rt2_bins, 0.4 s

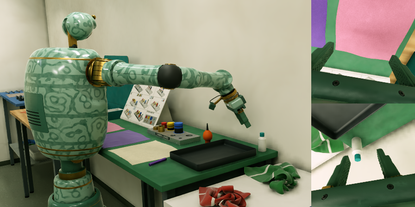R 477 -625 972, 37 -29 -88, 60 80 -1, 53. L 351 232 1015, 2 0 -100, 22 97 0, 110. Base. Camera -801 -1448 1336, 67 72 -17, 72 -69 -5

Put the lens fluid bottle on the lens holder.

0 138 97 113 126 126 128 131 128 128 128 128 128 128 0 128 128 128
